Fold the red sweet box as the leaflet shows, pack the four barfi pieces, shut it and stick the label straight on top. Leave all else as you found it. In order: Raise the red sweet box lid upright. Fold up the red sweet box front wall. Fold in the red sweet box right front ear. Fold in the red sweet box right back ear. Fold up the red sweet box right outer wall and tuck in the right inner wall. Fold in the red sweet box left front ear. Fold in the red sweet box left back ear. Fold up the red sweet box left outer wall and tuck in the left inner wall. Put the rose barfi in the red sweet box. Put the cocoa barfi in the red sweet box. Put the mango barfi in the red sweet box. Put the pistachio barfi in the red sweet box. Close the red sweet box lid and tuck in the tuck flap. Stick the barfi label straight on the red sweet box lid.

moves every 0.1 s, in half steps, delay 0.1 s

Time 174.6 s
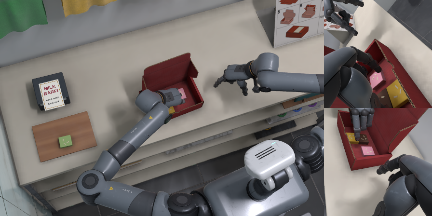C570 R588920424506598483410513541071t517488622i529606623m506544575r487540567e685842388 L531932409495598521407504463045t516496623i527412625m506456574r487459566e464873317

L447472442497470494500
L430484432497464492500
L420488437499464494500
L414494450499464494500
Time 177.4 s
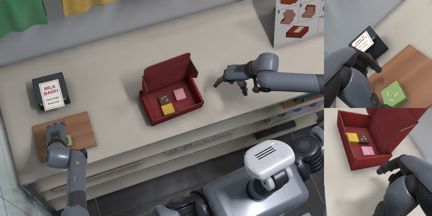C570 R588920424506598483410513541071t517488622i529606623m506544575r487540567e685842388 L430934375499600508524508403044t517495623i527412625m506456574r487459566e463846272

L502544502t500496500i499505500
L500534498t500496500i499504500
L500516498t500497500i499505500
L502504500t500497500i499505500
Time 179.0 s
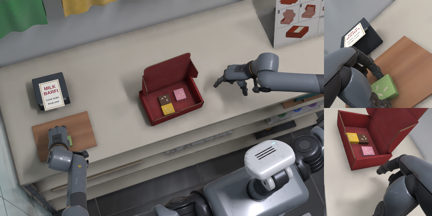C570 R588920424506598483410513541071t517488622i529606623m506544575r487540567e685842388 L431943374500600508526508404024t517485623i525431625m506456572r487459564e461851274

Lm500500497r500500497
Lm500500497
L498498500m500500497r500500497
L498484500
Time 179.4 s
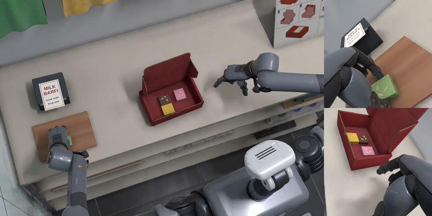C570 R588920424506598483410513541071t517488622i529606623m506544575r487540567e685842388 L431943374500600508526507404024t517484624i525431625m506456569r487459561e461851274

L504464502500504502500t501493499m500500497r500499498
L521442508500514502500
L542434513498524500500
L571450518498528500500
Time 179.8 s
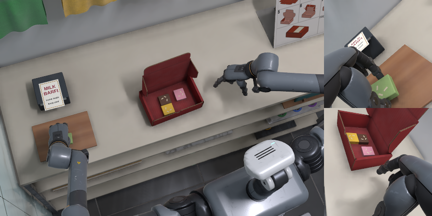C570 R588920424506598483410513541071t517488622i529606623m506544575r487540567e685842388 L433934375499600508519508402023t516484624i525431625m506456566r487458559e462846273

L591466523498530500500
L596472525498530500500
L596474525500528500500
L600482524500528498500
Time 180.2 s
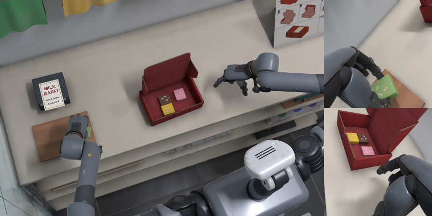C570 R588920424506598483410513541071t517488622i529606623m506544575r487540567e685842388 L452926380500600507496507400023t516484624i525431625m506456565r487458559e463841272

L602492524498530498500
L600498524498530500500
L600500526500528500500
L600500526500528500500
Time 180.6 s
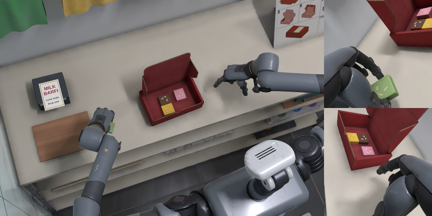C570 R588920424506598483410513541071t517488622i529606623m506544575r487540567e685842388 L474924385501600506474506404023t516484624i525431625m506456565r487458559e462844275

L602500524498530500500
L601500522498530498500e489536544
L601498522500528498500e491536547
L600500524500528500500e492540555
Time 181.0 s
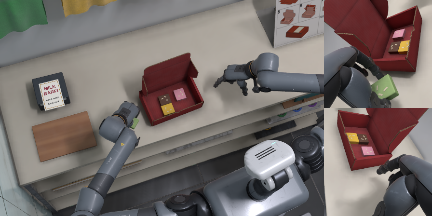C570 R588920424506598483410513541071t517488622i529606623m506544575r487540567e685842388 L496924390503600505454505412023t516484624i525431625m506456565r487458559e459852283

L598500529500528500500
L595500539498528500500
L592500546498530500500
L589500552500530500500
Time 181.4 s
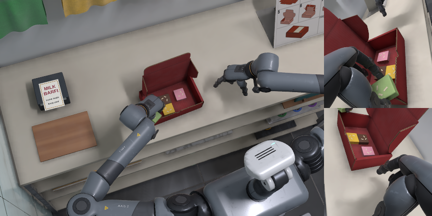C570 R588920424506598483410513541071t517488622i529606623m506544575r487540567e685843388 L515924396503600503438505422023t516484624i525431625m506456565r487458559e458862297

L587500556500528500500
L585502556500528500500
L581508557500528500500
L569524554500528500500
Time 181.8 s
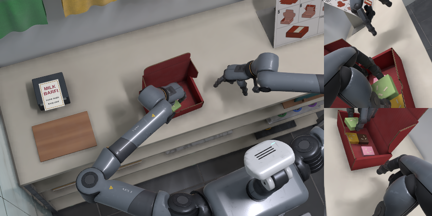C570 R588920424506598483410513541071t517488622i529606623m506544575r487540567e685843388 L537924409504600502420504440023t516484624i525431625m506456565r487458559e464871318

L553544542500528500500
L534570512500528500500e533526538
L517576490500524500500
L505560487500514500500
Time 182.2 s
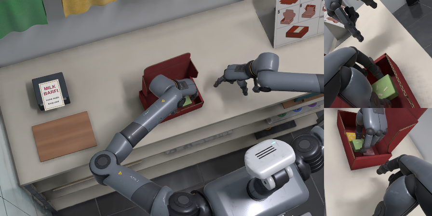C570 R588920424506598483410513541071t517488622i529606623m506544575r487540567e685842388 L547936415504600500409504458023t516484624i525431625m506456565r487458559e473877333

L501538494
L500520498
L500512500
L500506500
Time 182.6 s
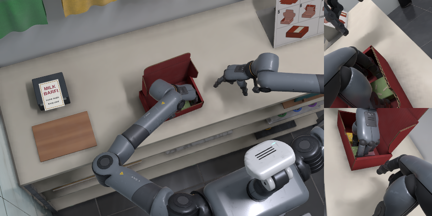C570 R588920424506598483410513541071t517488622i529606623m506544575r487540567e685842388 L548943414504600500408504462023t516484623i525431625m506456565r487458559e475881333

hold
hold
hold
hold
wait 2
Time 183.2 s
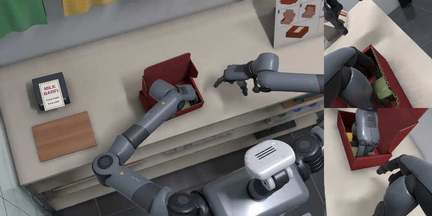C570 R588920424506598483410513541071t517488622i529606623m506544575r487540567e685842388 L548943414504600500408504462023t516484623i525431625m506456565r487458559e475881333

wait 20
R490506499503500506500 L497502506t501495500i499505499
R480510498503500510500 L493502513t501498500i500502500
R476512499505500511500 L494502515t499500500i500499500
R476514499505500511500 L494502515t499501500i500499500
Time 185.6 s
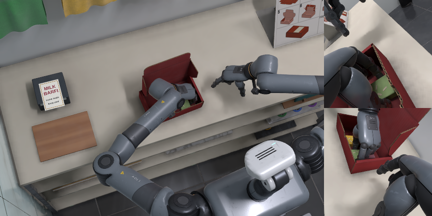C570 R585921424502599485409508541071t517488622i529606623m506544575r487540567e685843388 L547943415504600500408503462024t517484624i526431625m506456565r487458559e475881334

R475514497505498511500 L493500511t499502500i500498500
R478514499505498511500 L495496505t499503500i500498500
R476512499503500512500 L496488500t499506500i501493500m500500502r500500501
R475512497503500512500 L496478498t499511500i501487500m500500505r500501504
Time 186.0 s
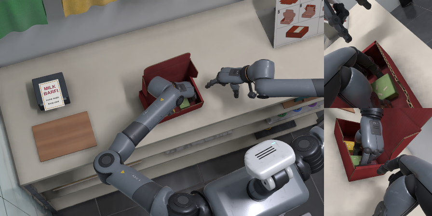C570 R580924424494599488409500541071t517488622i529606623m506544575r487540567e685847389 L546943417504600500408503462027t517486624i526428625m506456565r487458559e476881335

R477512497505498511500 L494464497t500512500i501485500m500500506r500501505
R477514497506498513500 L492450497t500507500m500500506r500501505
R475512497506500513500 L491438495t501501500m500500504r500500504
R477512497505500511500 L487430495500498500500i500499499m500500503r500500503e483464494
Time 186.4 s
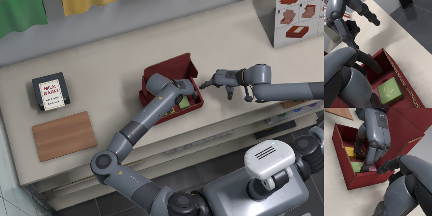C570 R575926423485599491409490540071t517488622i529606623m506544575r487540567e684851391 L545936416504600500408504462046t516497624i527413626m506456572r487460564e474878334

R486508500 L486418502500486500500e481458492
L483408508500472500500t500499500e480456488
L481404510498464500500e482456488
L481404512498464500500e487454493
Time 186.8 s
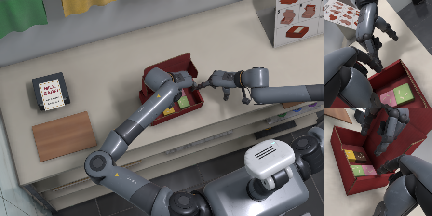C570 R571928423481598494409485539071t517488622i529606623m506544575r487540567e683855392 L542918417503600501412503452045t517496624i527412625m506456574r487460566e470870332

L480406516498464500500e492452499
L479406523498464500500
L475408531498464502500
L470414540500464502500
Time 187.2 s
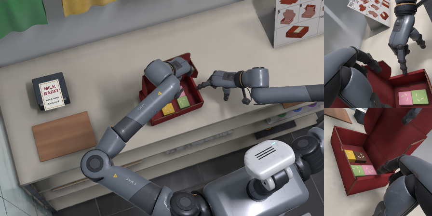C570 R571928423481598494409485539071t517488622i529606623m506544575r487540567e683855392 L536895421502600500431501427045t517496624i527412625m506456574r487460566e467859331

L466424554500464500500
L462438567498464500500
R500500500 L460464583498466502500
L462494591500466502500
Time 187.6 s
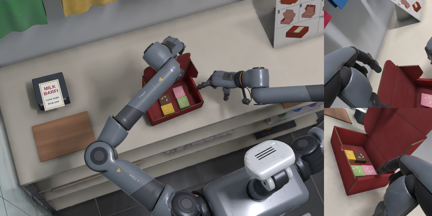C570 R571928423481598494409485539071t517488622i529606623m506544575r487540567e683855392 L528880434502600499454500411045t517496624i527412625m506456574r487460566e471852336

L472532572500464502500
L481556547500466502500e516512520
L490544521502480502500
L496516504
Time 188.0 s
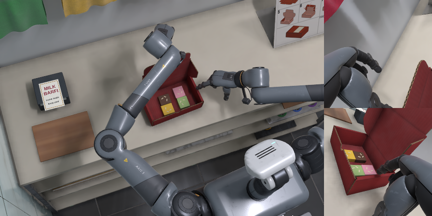C570 R572928423481598494409485539071t517488622i529606623m506544575r487540567e683855391 L523887448501600498477498403045t517496624i527412625m506456574r487460566e477852345

L500504498
L500500500500500500500
hold
hold
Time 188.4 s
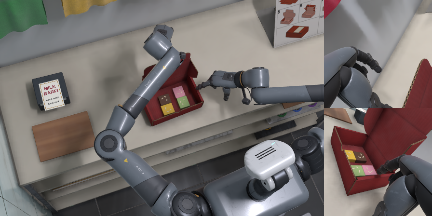C570 R571928423481598494409485539071t517488622i529606623m506544575r487540567e683855392 L523888449501600499478499402045t517496624i527412625m506456574r487460566e477853345

hold
L500500498
hold
hold
R514478502498512504500
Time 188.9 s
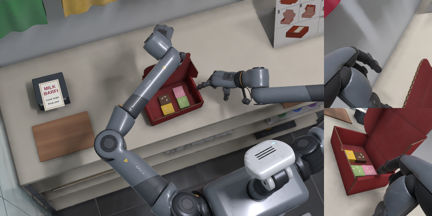C570 R571928423481598494409485539071t517488622i529606623m506544575r487540567e683855392 L523888449501600499478499402045t517496624i527412625m506456574r487460566e477853345

R525456505497522506500
R521454510497526506500
R508464519497526506500
R488484532497526506500
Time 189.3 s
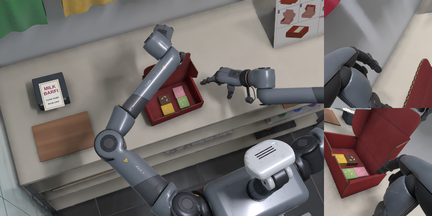C570 R575921424476597495416482551071t517488622i529606623m506544575r487540567e688851387 L523888449501600499478499402045t517496624i527412625m506456574r487460566e477853345

R466500536496528504500
R457506507501528506500
R457506475505526505500
R462500466504518504500e483552512
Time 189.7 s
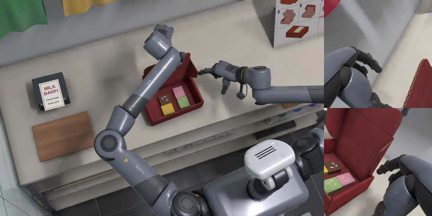C570 R569919430471596499429480568071t517488622i529606623m506544575r487540567e685860389 L523888449501600499478499402045t517496624i527412625m506456574r487460566e477853345

R469498475
R470500487
R473502493
R481500496
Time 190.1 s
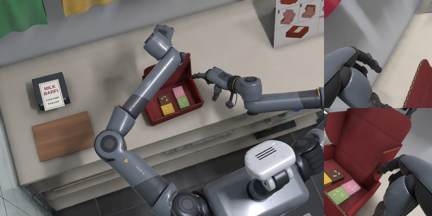C570 R562919424470595503435477573071t517488622i529605623m506544575r487540567e681868392 L523888448501600499478499402045t517496624i527412625m506456574r487460566e477853345

R498500498
R528500501
R551502504500496500500
R545510505502484498500
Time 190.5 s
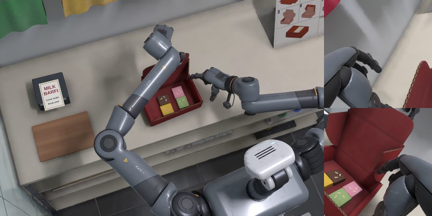C570 R562919424470595503435477573071t517488622i529605623m506544575r487540567e682868392 L523888449501600499478499402045t517496624i527412625m506456574r487460566e477853345

R526520499501472494500 L502500500
R516526496501466492500
R512526497501464492500
R512524497501462492500
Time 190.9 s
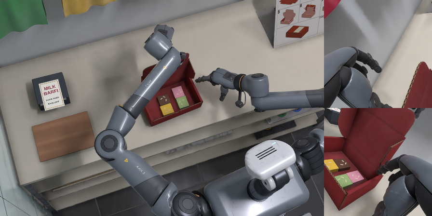C570 R569923424473596499422479559071t517488622i529605623m506544575r487540567e686860389 L523888449501600499478499402045t517496624i527412625m506456574r487460566e477853345

R512522497501466492500
R508512499502480496500
hold
hold
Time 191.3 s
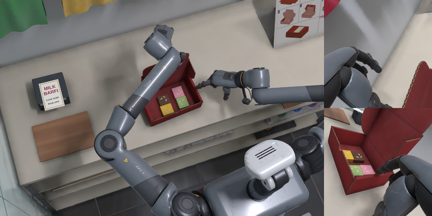C570 R571928424479598494410483541071t517488622i529605623m506544575r487540567e684854391 L523888449501600499478499402045t517496624i527412625m506456574r487460566e477853345

hold
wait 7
Lt500502500i500497501m500500506r500501502
Lt500507500i501491501m500494524r501502515
Lt500513499i501488500m500470544r500489540
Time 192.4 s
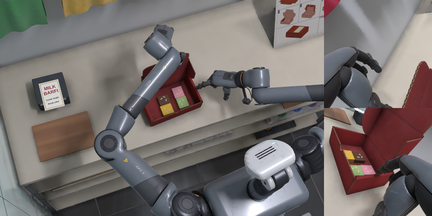C570 R571928423479598494410483540071t517488622i529605623m506544575r487540567e684854391 L523888449501600499478499402045t517496624i527411625m506457576r487460567e477853345

Lt500515498i501489499m500446542r497450552
Li501490498m500449524r495434538
Lm500470507r495446514
Lm500483500r498478499
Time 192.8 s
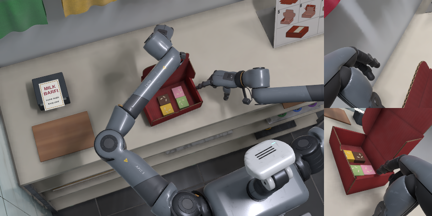C570 R571928423479598494410483540071t517488622i529605623m506544575r487540567e684854391 L523888449501600499478499402084t517510623i529398625m506419623r486434618e477853345

Lr499491498
hold
R500504500 L502500500500498500500
R496514500500498498500 L505502495500494500500
